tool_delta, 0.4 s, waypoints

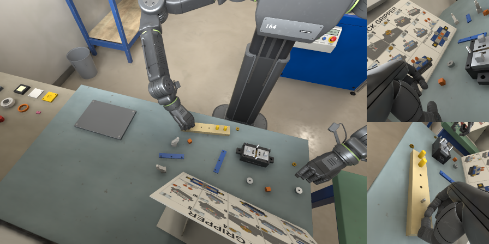R 2 657 408, 0 100 0, 80 0 -60, 0, tips 15 31 90, 16 44 92, 6 36 57, -8 33 52, -18 33 47. L 367 597 189, -21 98 -6, 87 22 44, 13, tips 14 -21 91, 14 -58 91, 5 -37 63, -8 -34 55, -18 -33 50. Base. Camera 677, -1 84 54, 100 1 0

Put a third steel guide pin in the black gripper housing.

R500500490500500500501t500503499i500498499m500500500r500501499l500501500 L500500500500500500500t500500499i500501500m500500500r500500500l501500500 B500500500
